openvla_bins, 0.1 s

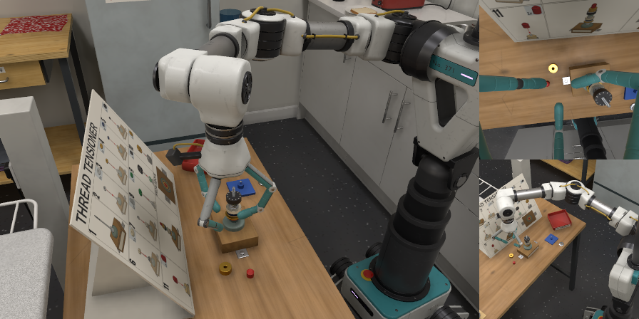R -26 127 739, -1 81 58, 37 -54 76, 42, tips 0 -28 168, 24 14 168, -24 13 168. Camera 640, 1 -81 -58

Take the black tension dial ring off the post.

129 124 130 128 151 144 62 128 128 128 128 128 128 128 128 128
